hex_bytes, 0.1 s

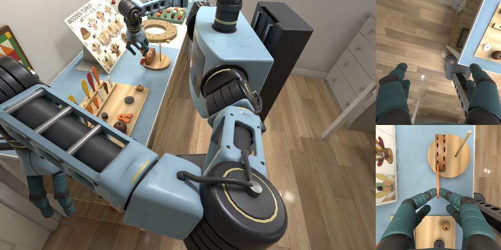R -195 536 937, 4 95 32, 99 0 -14, 0, tips 19 -8 131, 19 7 131, -19 23 131, -19 -23 131. L -210 395 187, 0 100 0, -11 0 99, 112, tips 19 66 131, 19 -66 131, -19 -66 131, -19 66 131. Base. Camera 1468, 6 75 65, 100 -8 0

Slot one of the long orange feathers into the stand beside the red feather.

814804817800800800FFF800800800800800800800800800800800800800800800800800800000800800800800800800800800800800800800800800800
